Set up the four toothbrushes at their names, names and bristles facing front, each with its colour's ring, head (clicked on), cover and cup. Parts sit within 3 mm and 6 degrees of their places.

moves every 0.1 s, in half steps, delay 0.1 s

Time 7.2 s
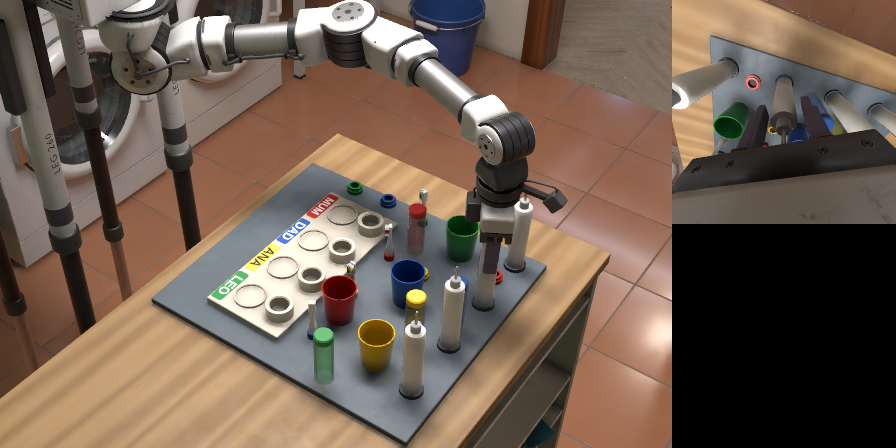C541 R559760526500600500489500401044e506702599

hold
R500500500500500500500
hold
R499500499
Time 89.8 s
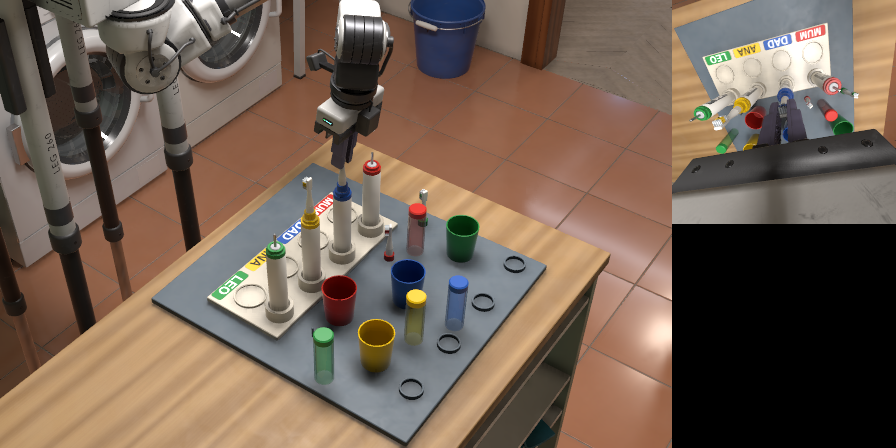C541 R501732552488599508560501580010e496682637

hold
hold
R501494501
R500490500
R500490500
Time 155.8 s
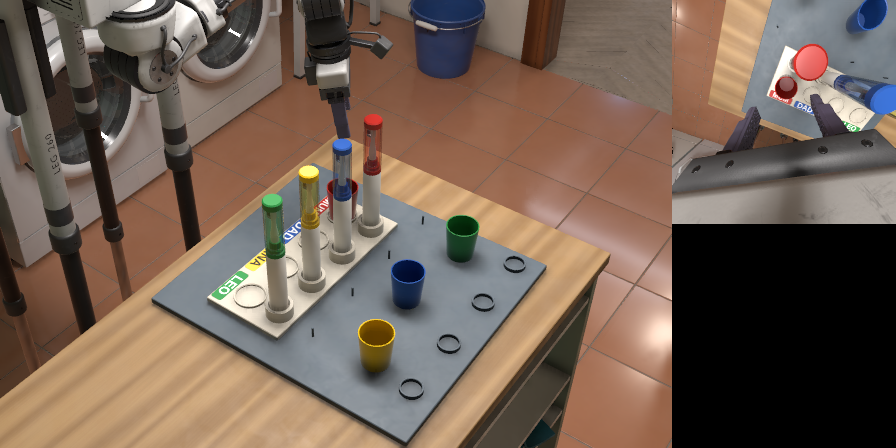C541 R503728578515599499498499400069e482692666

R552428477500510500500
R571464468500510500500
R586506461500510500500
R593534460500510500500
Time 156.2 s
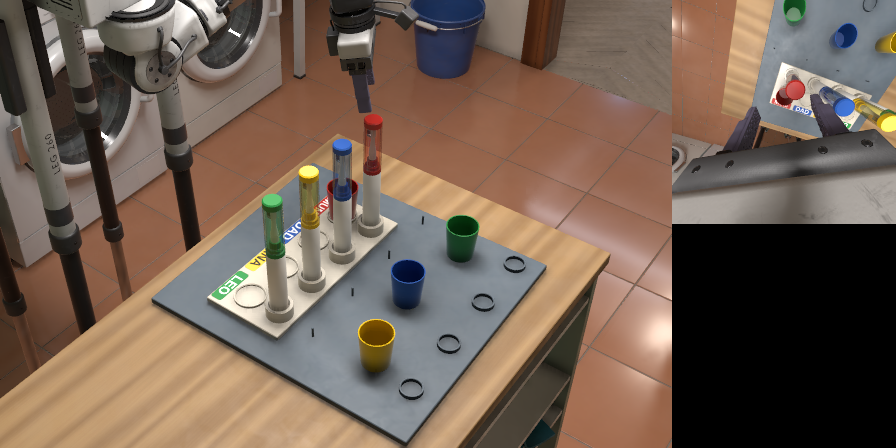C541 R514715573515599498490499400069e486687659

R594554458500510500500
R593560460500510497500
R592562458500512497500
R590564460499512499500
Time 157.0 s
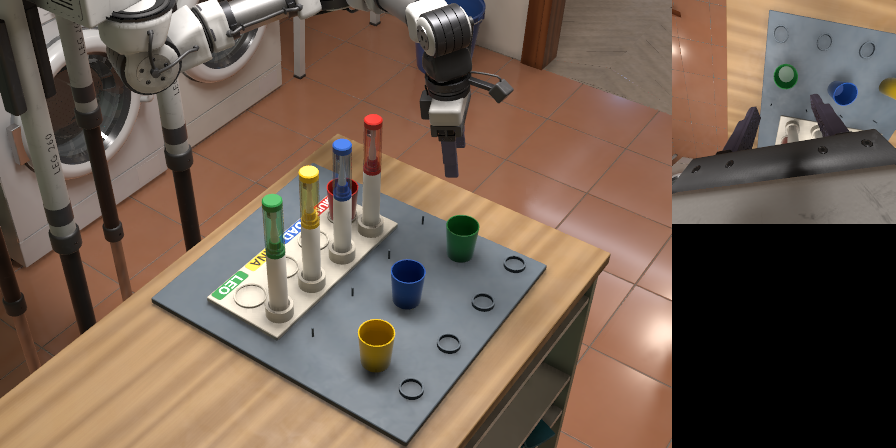C541 R549737557515599496476499403069e500698640

R523608490
R510606496499504499500
R501590499
R500566500500502500500
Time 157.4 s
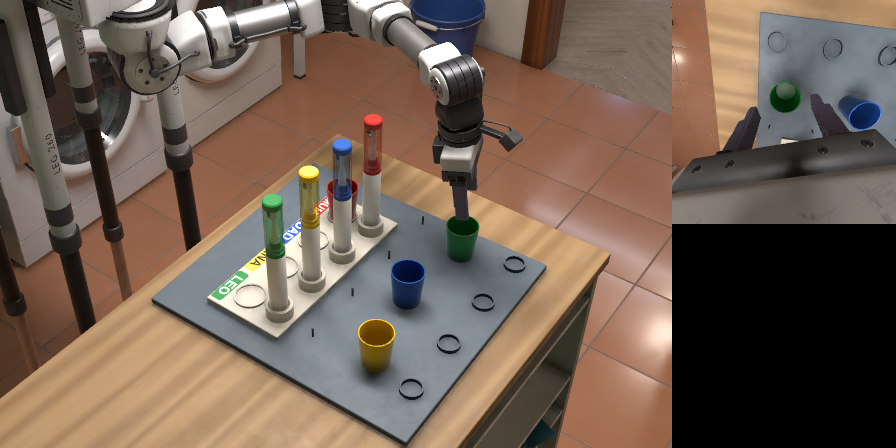C541 R553758555514599495472499404069e502708638

R500536500500502500500
R500514500
hold
hold
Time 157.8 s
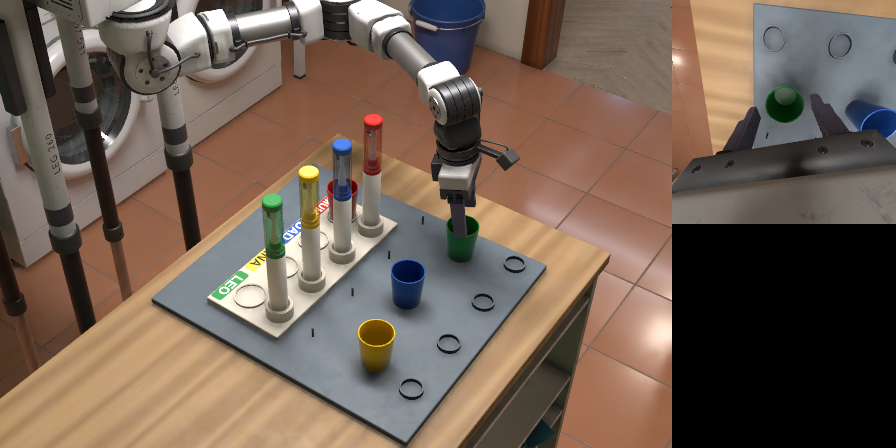C541 R553765555515599494471499404069e502712638

hold
R500514500
R499528501
R499534501
R500526500
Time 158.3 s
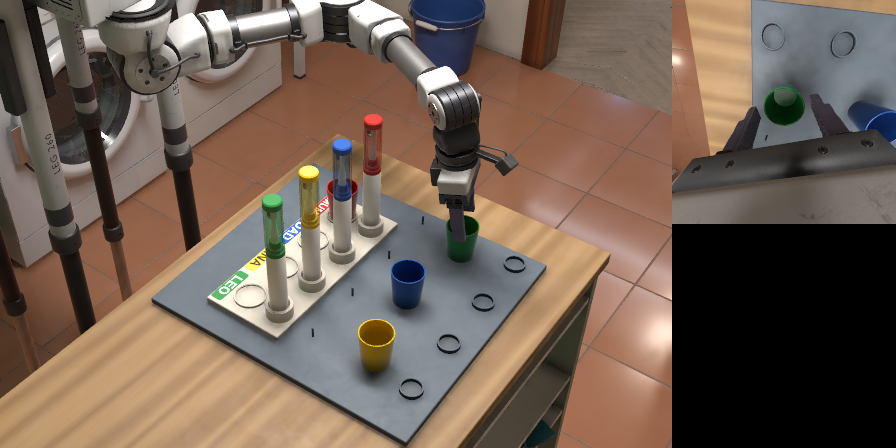C541 R553768555514599494471499404069e502714639

R500514500
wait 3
R500500500500500500483
hold
hold
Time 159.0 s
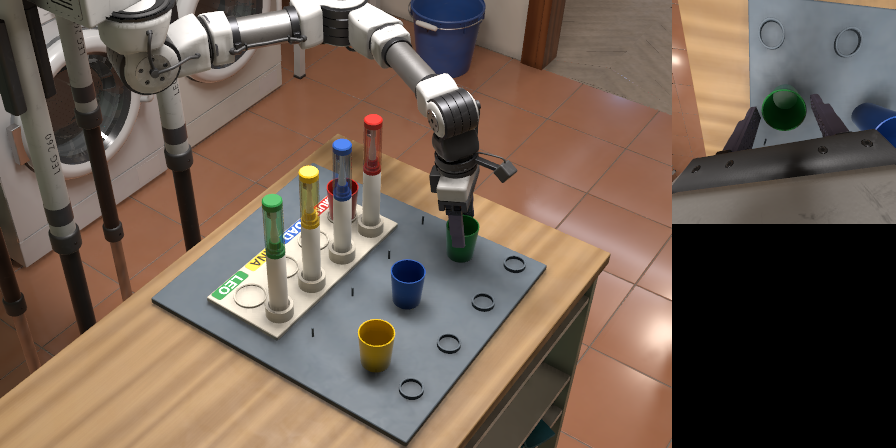C541 R553771555514599494471499404069e502715639

hold
hold
hold
R500486500
R500462500
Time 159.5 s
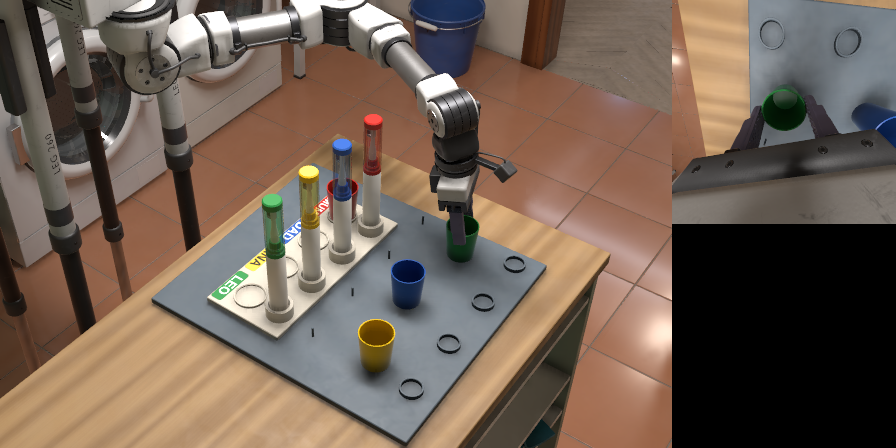C541 R553771555515599494471499404055e502715639

R499432499
R496406498
R492390497
R489382497
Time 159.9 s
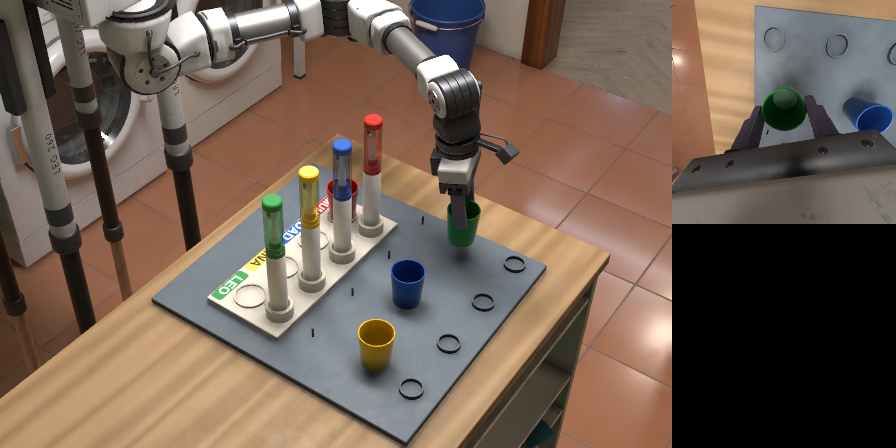C541 R553759555515599494471499404055e502709638

R482382495
R476384492
R468388488e494448484
R460392488
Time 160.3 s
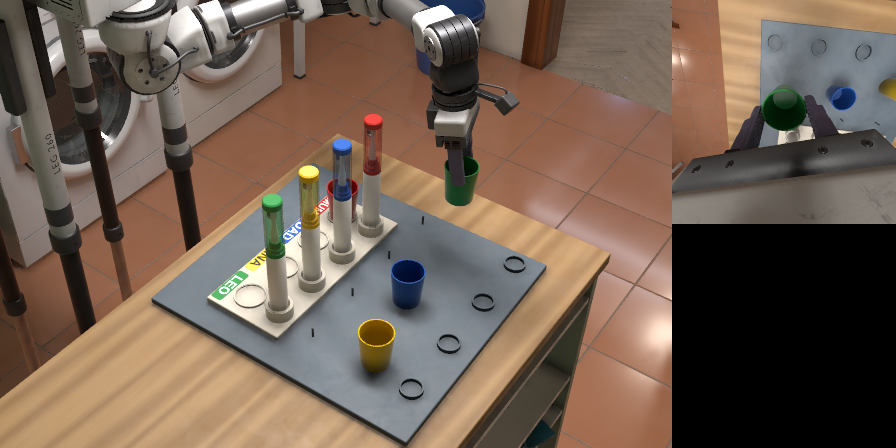C541 R549735554515599494471499404055e501697637

R448398484
R437402481
R426412475
R417426473
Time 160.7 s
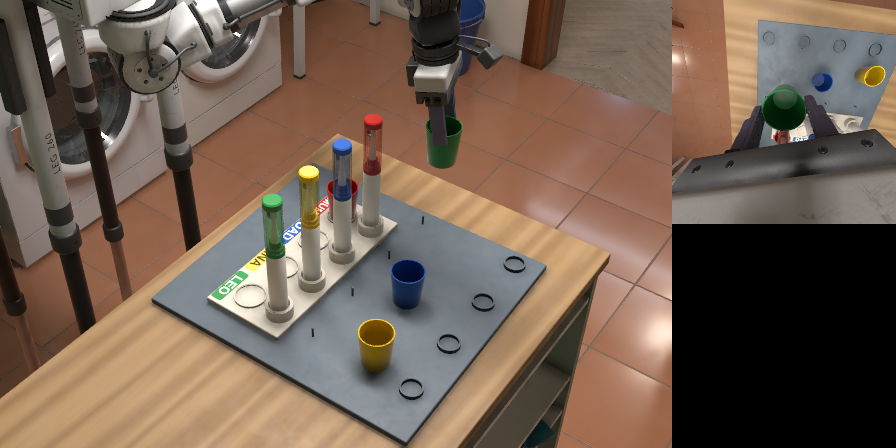C541 R539714551515599494471499404055e499686634

R407442471
R398454468
R391468466
R389482466
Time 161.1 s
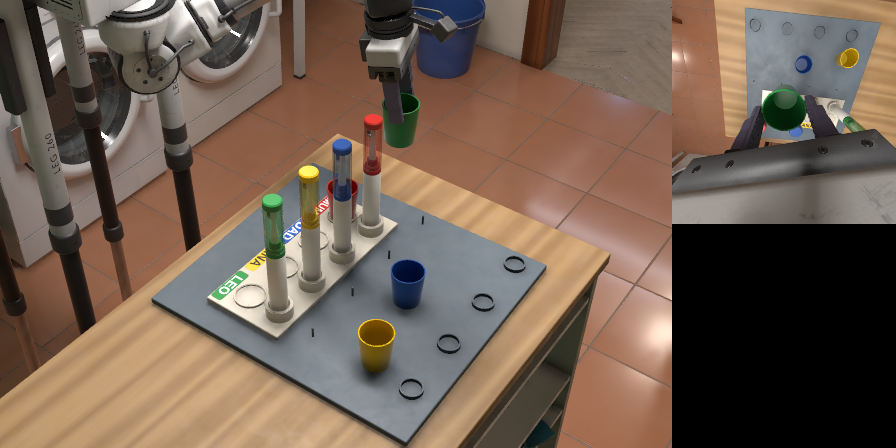C541 R524703546515599494471499404055e496678631

R389492466
R390494464
R387496464
R387498464
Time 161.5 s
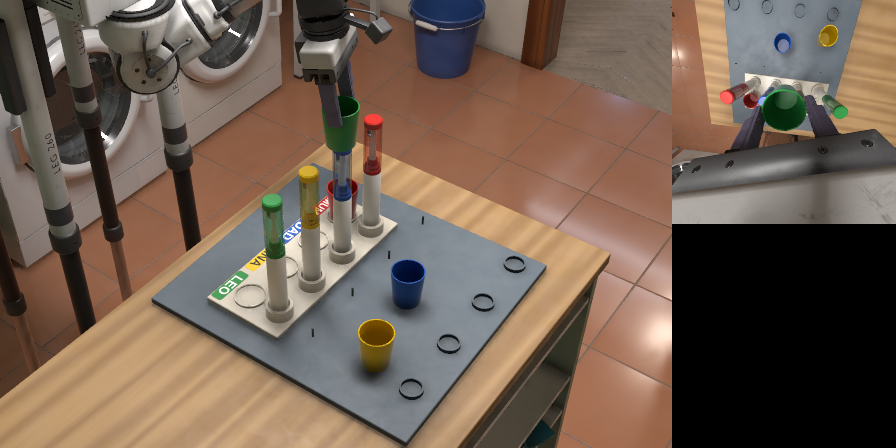C541 R498699538515599495471499404055e495673626

R387506464e499482448
R390516464e506498438
R403540469e509504444
R422566476e518526449
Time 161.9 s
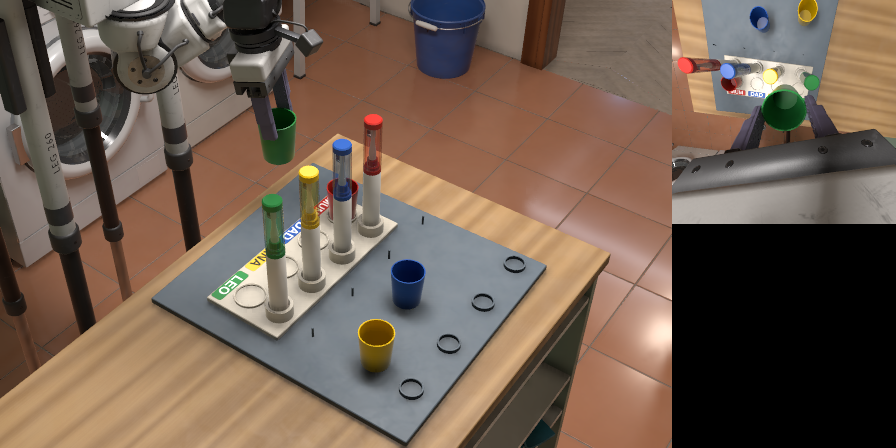C541 R476700531515599495471499404055e494669616

R448590484e529550458
R476608492e531560475
R495616497e526554493
R499616501
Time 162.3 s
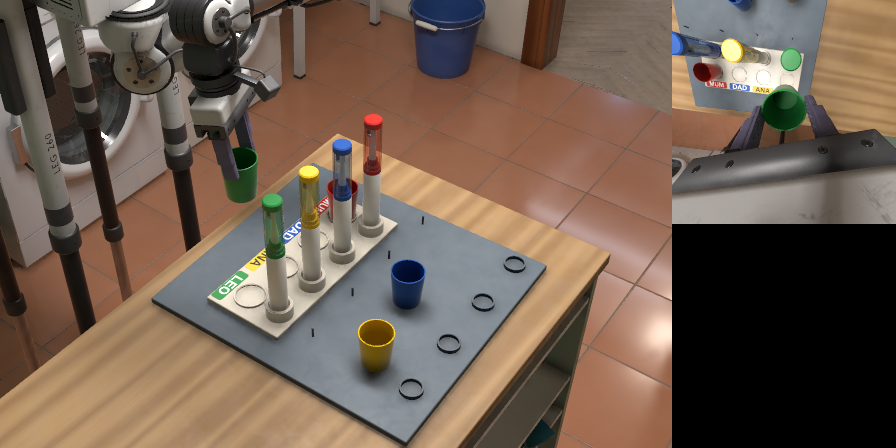C541 R464717528514599495471500404055e499676608

R499616501
R500618500
R500618500
R501614501
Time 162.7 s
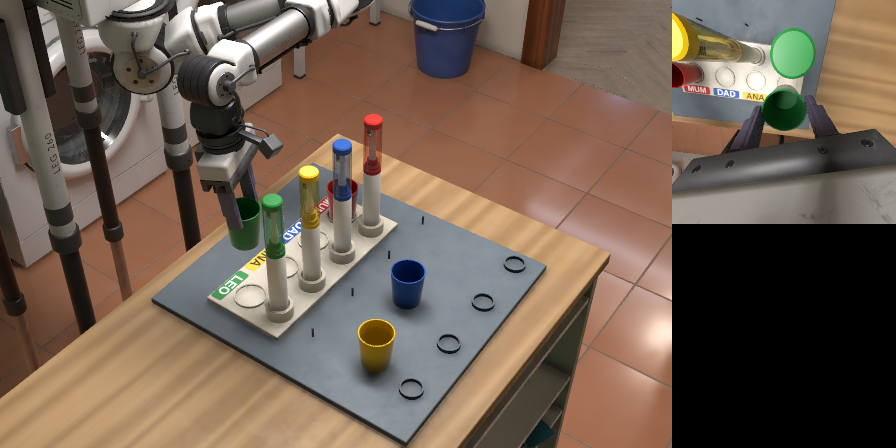C541 R464740528514599495471499404055e503686608

R501600501500500500500
R499580501
R499550501
R500522500
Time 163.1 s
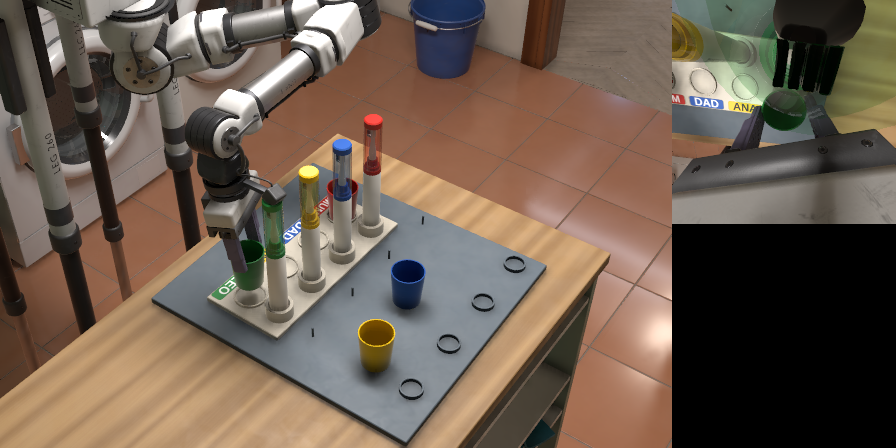C541 R464761528514599495471500404055e505695606

hold
R500500500
hold
hold
R501508499
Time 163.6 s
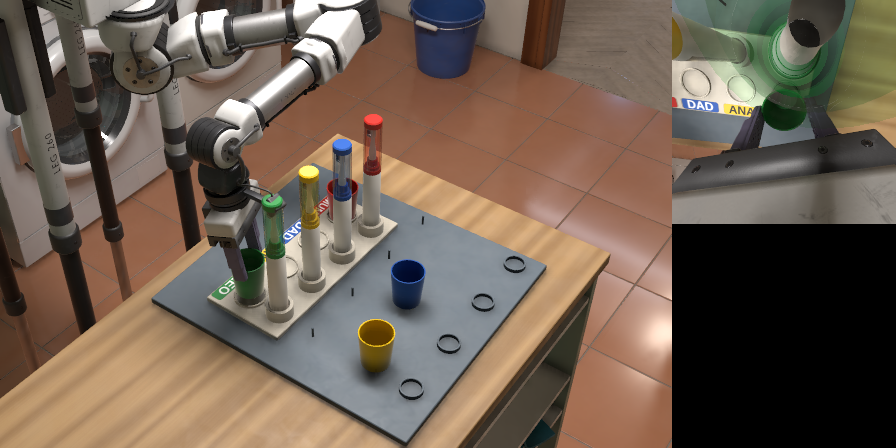C541 R464764528514599495471499404055e506696606

R501518499
R501522499
R500518500
R500510500
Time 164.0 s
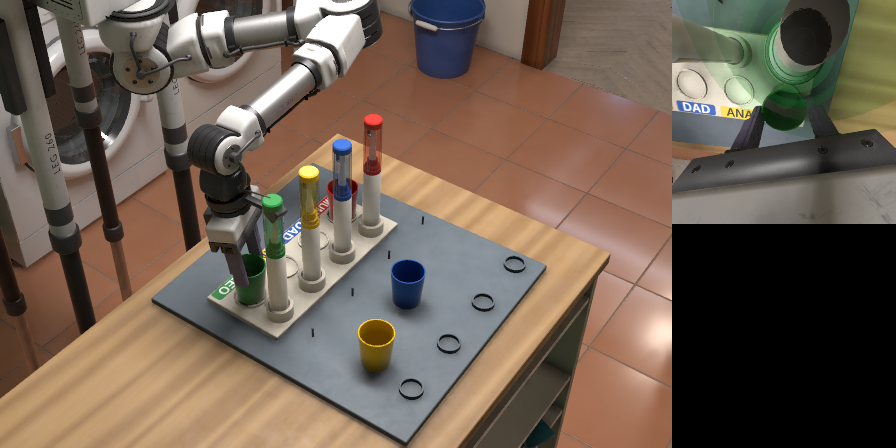C541 R464767527514599495471499404055e506698605

hold
hold
hold
R500502500500500500514
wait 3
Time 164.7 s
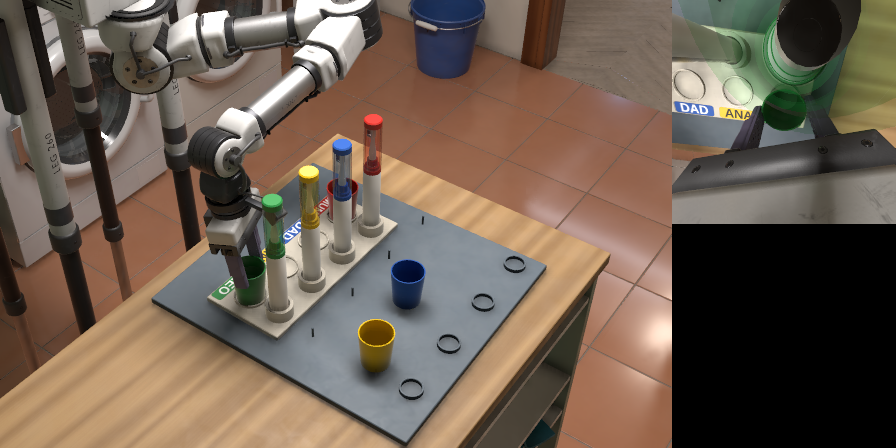C541 R464768528514599495471499404060e506698605

hold
hold
R500494500
R500474500
R500450500
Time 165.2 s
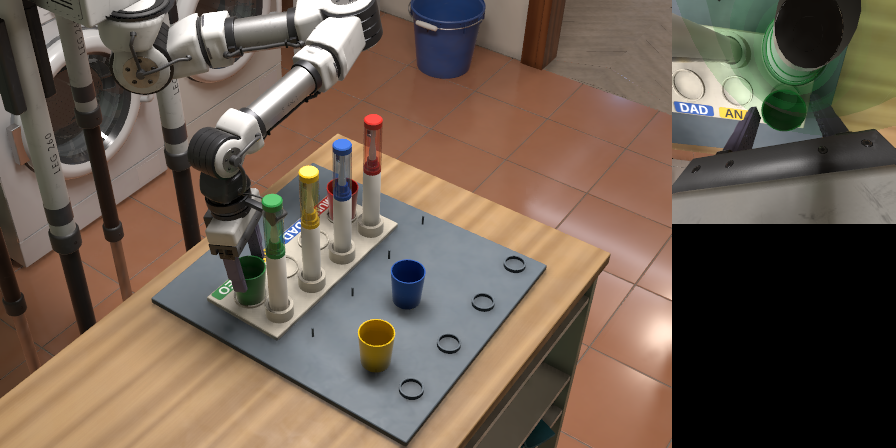C541 R464768528514599495471499404069e506698605

R501420499
R503400497
R504386496
R507384496
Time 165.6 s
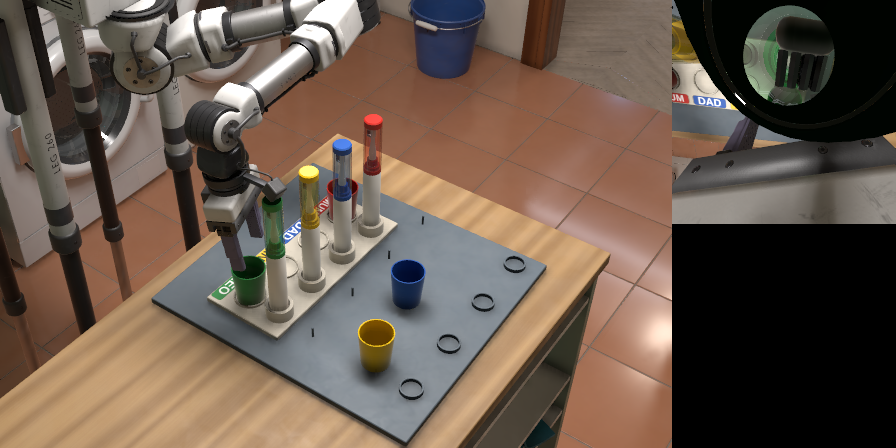C541 R465754527514599495471499404069e505691607

R512384492
R516386488
R524388484
R532394479
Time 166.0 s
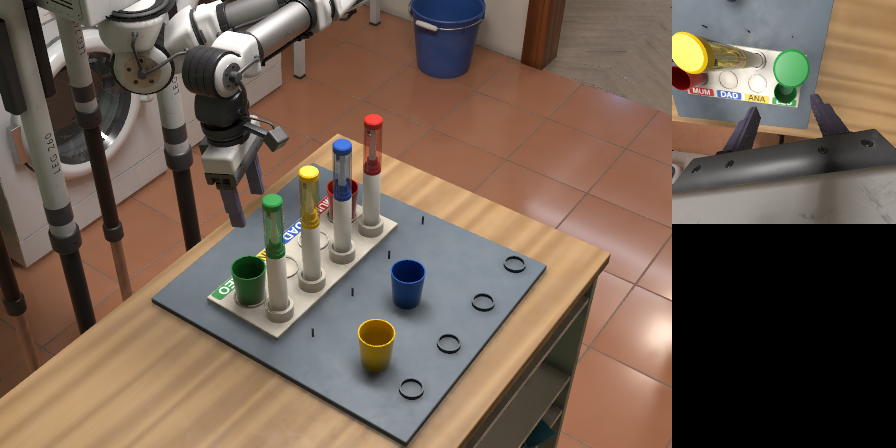C541 R467730526514599495471499404069e501682608

R550414469
R563442460
R576486450
R581524446
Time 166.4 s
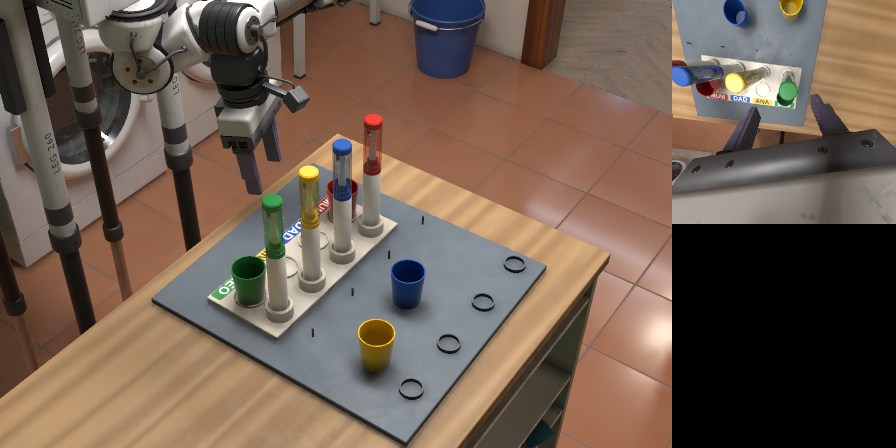C541 R476713520514599495471499404069e499676605

R582556448
R576572450
R573582453
R572584454
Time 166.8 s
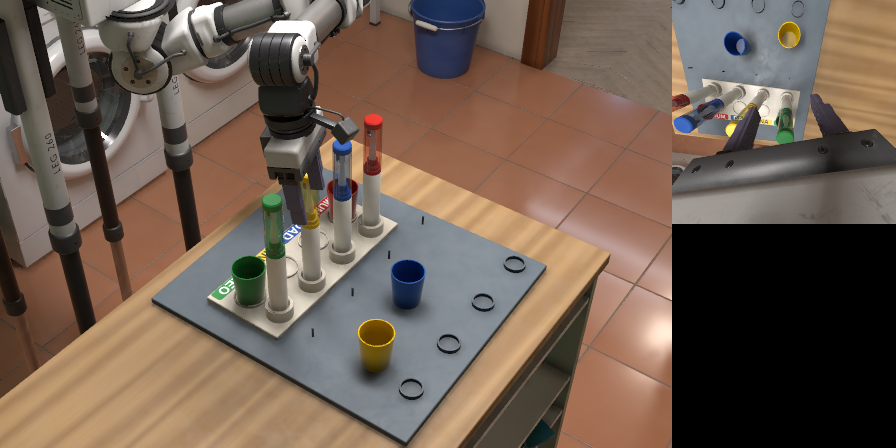C541 R491721510513599495471499404069e501682599

R572584454
R571584453
R565584458
R554588465
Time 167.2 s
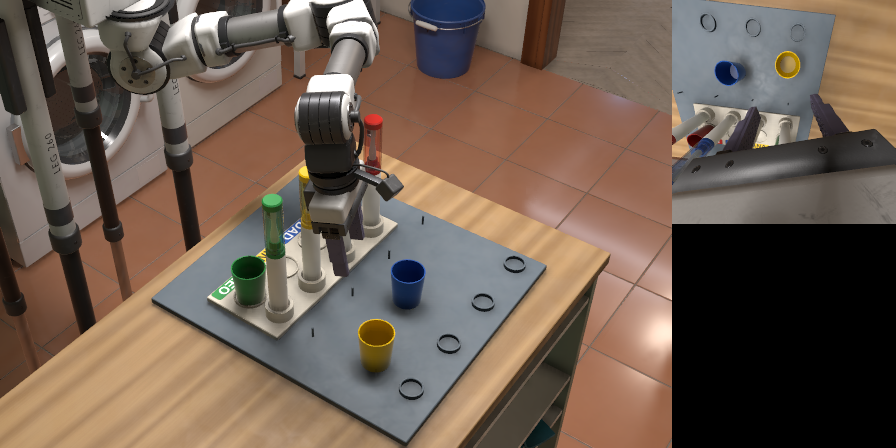C541 R504735502514599495471499404069e503691593

R537596475
R522604486
R510592493
R503568497
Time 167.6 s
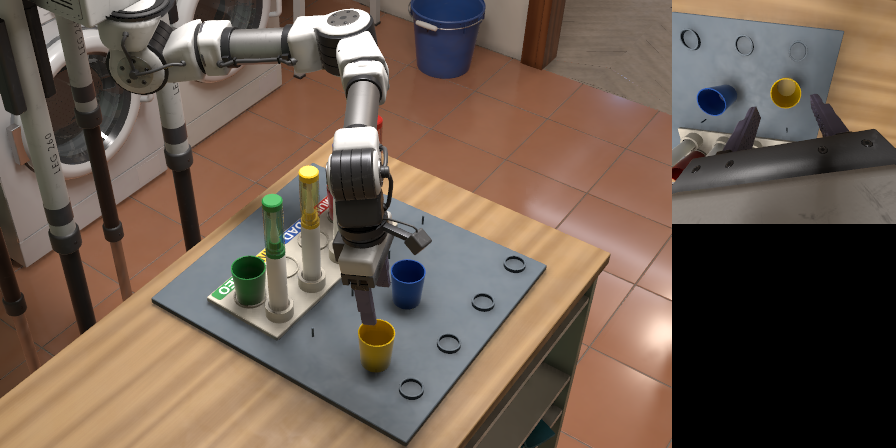C541 R514755495514599495471499404069e505701589

R499536499
R499514499
R500502500
hold
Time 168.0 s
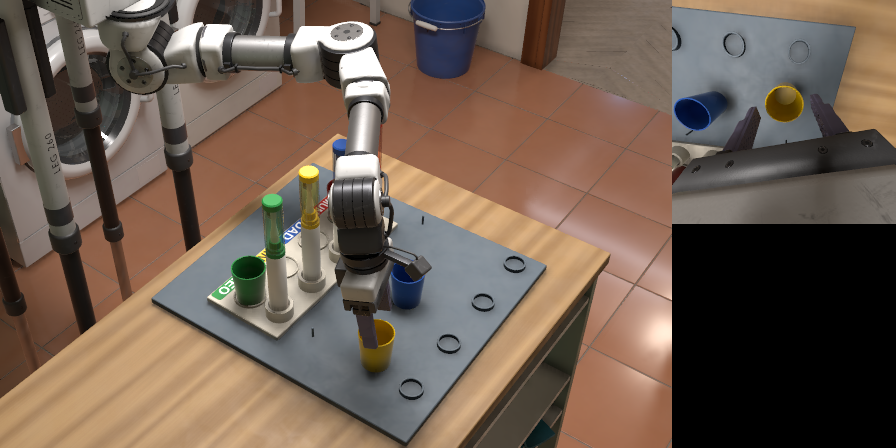C541 R514765495514599495471499404069e505705588

hold
R500514500
R499528501
R499534501
R500526500
